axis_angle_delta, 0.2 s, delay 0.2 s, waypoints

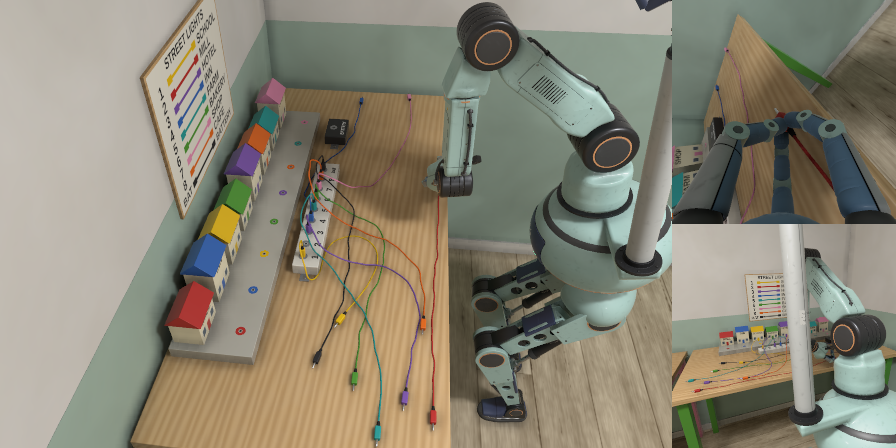R 294 -149 802, 10 -81 -57, -6 57 -82, 2, tips 0 -4 143, 11 3 146, -11 3 145. Base. Camera 388 1098 1790, 11 -71 -69, -99 -13 -2

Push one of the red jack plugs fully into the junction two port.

position: 0.0 0.0 1.8; rotation: -0.90 0.36 -0.25 0.1; gripper: 1.2; thumb: 0.0 1.1 -0.7; index: -2.6 -1.1 -1.7; middle: 2.7 -1.1 -1.9
base: 0.0 0.0 0.0
